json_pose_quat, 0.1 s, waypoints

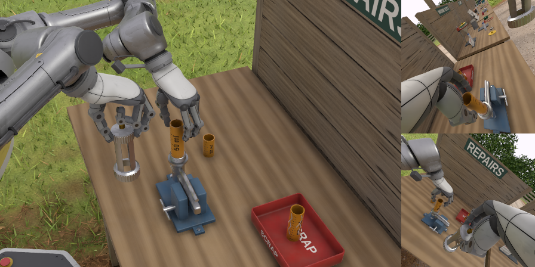R 454 -129 387, 0 0 -100, 88 47 0, 33, tips 14 26 134, 26 75 135, 7 75 135, -11 46 60. L 532 81 221, 0 0 -100, -81 59 0, 48, tips 13 -19 134, 25 -83 136, 7 -83 135, -11 -43 71. Base. Camera 639 -883 1036, -4 76 -65, 100 6 0
{"right": {"position": [0.454, -0.129, 0.387], "rotation": [0.002, 0.514, 0.858, 0.000], "gripper": 0.033, "thumb": [0.014, 0.026, 0.134], "index": [0.026, 0.075, 0.135], "middle": [0.007, 0.075, 0.135], "ring": [-0.011, 0.046, 0.060]}, "left": {"position": [0.532, 0.081, 0.221], "rotation": [0.001, 0.452, -0.892, -0.001], "gripper": 0.048, "thumb": [0.013, -0.019, 0.134], "index": [0.025, -0.083, 0.136], "middle": [0.007, -0.083, 0.135], "ring": [-0.011, -0.043, 0.071]}, "base": [0.000, 0.000, 0.000]}

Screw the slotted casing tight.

{"right": {"gripper": 0.019, "thumb": [0.015, 0.057, 0.123], "index": [0.023, 0.058, 0.130], "middle": [0.007, 0.060, 0.129]}, "left": {"position": [0.533, 0.082, 0.242], "index": [0.026, -0.082, 0.136]}}
